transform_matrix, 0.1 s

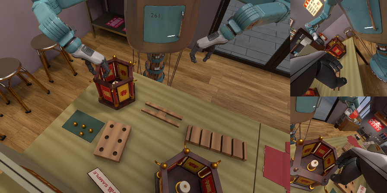R 412 -305 1014, 0 0 -100, 28 96 0, 28, tips 15 25 125, 24 69 125, 6 68 125. L 360 141 1033, 0 0 -100, 2 100 0, 30, tips 15 -25 125, 24 -69 125, 7 -69 125. Base. Camera 907 -156 1500, -60 6 -80, 7 100 3
right matrix: -0.961 0.276 -0.002 0.412 0.276 0.961 0.002 -0.305 0.002 0.002 -1.000 1.014; gripper: 0.028; thumb: 0.015 0.025 0.125; index: 0.024 0.069 0.125; middle: 0.006 0.068 0.125
left matrix: -1.000 0.019 0.003 0.360 0.019 1.000 0.002 0.141 -0.003 0.002 -1.000 1.033; gripper: 0.030; thumb: 0.015 -0.025 0.125; index: 0.024 -0.069 0.125; middle: 0.007 -0.069 0.125
base: 0.000 0.000 0.000

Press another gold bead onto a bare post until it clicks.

right matrix: -0.906 0.424 0.003 0.442 0.424 0.906 -0.001 -0.315 -0.003 0.000 -1.000 1.013
left matrix: -1.000 0.019 0.002 0.360 0.019 1.000 0.002 0.141 -0.002 0.002 -1.000 1.033; index: 0.024 -0.070 0.125; middle: 0.007 -0.070 0.125
